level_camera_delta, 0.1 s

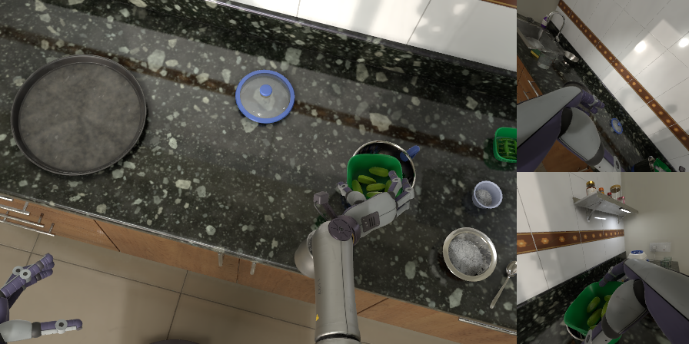R 306 1170 398, 13 67 73, 96 -26 7, 105, tips 16 -14 135, 27 96 139, 6 120 137, -17 111 134. L -280 998 136, 84 28 46, 52 -20 -83, 106, tips 17 12 136, 28 -115 137, 5 -116 138, -18 -116 134. Camera 1432, 5 94 34, 100 -5 0

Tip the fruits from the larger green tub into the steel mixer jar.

R549497482492501493484t498514503i500500500m500488501r501494501 L500500500
